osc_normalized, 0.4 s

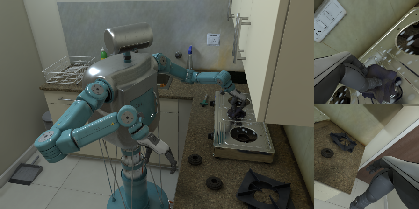R 439 -321 1123, 0 0 -100, 99 14 0, 92, tips 15 -7 124, 21 101 125, 4 100 125. L 497 430 982, 1 0 -100, -93 -37 -1, 11, tips 33 -25 125, 22 -55 127, 6 -47 125. Base. Camera 831 -869 1762, -50 71 -50, 83 56 -4

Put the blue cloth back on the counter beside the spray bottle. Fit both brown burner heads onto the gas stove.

[0.000, 0.000, 0.000, 0.000, 0.000, 0.000, -0.93, 0.000, 0.000, 0.000, 0.000, 0.000, 0.000, 0.000, 0.000, 0.000, -0.335, 0.450, -0.003, -0.005, 0.005, 0.109, 0.99, 0.000, 0.000, 0.000, 0.000, 0.000, 0.000, 0.000, 0.000, 0.000, 0.000, 0.000, 0.000]
